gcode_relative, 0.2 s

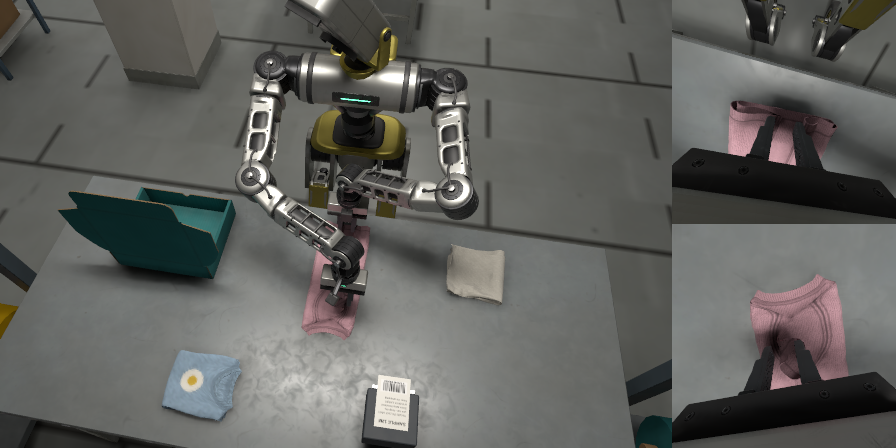R 509 24 55, 13 -4 -99, 0 -100 4, 29. L 264 4 25, 9 -2 -100, 0 100 -2, 27. Base. Camera 1004 83 1207, -53 -8 -84, -15 99 0

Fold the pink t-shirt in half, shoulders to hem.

T1 G91 G1 X-2.5 Y-5.2 Z6.0 A2.5 B0.0 C0.0 S34.5
T2 G91 G1 X0.9 Y7.5 Z8.5 A0.7 B-0.2 C-0.1 S26.6
